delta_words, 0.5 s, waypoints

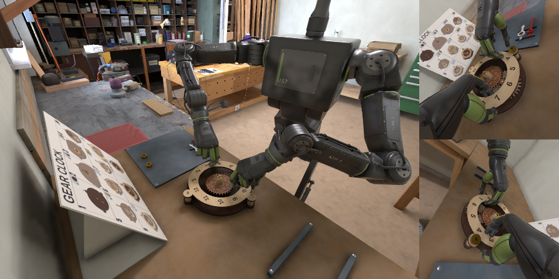R 10 454 570, 1 100 1, 35 0 -94, 33, tips 15 23 124, 24 70 125, 7 71 125, -10 40 66, -21 39 59. L 127 467 450, -2 100 0, 100 2 -6, 27, tips 15 -26 124, 24 -66 125, 5 -70 125, -10 -43 56, -22 -42 51. Base. Camera 1362, 1 54 84, 100 -2 0

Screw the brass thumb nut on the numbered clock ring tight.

R right 15 up 17 away 13 close 2t500501500i500499500m500499500r499500500l500500500 L near 1 ccw 1 close 15t506483496i499506499m499512496r500500500l500500500 B500500500
